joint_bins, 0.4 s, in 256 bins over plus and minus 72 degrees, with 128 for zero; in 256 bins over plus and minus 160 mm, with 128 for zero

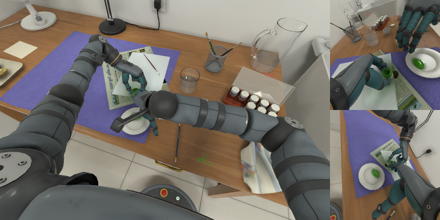R joints 66 1 -85 105 38 -77 53, 339 170 826, -1 0 -100, 66 75 -1, 96, tips 15 -30 113, 21 123 113, 4 123 114, -13 124 111, -28 118 91. L joints 52 36 -24 42 82 -98 -68, 466 275 776, -31 -14 -94, -41 91 0, 22, tips 15 -28 124, 24 -66 126, 6 -63 126, -10 -42 59, -22 -40 53. Torso joints 655. Camera 120 25 1281, 50 17 -85, 32 -95 0

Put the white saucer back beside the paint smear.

126 112 124 109 124 131 129 255 128 128 128 128 128 128 128 128 128 128 128 128 128 128 128 128 128 128 128 128 128 128 19 128 128 128 128 128 128 128 128 128 128 128 128 128 128 128 129
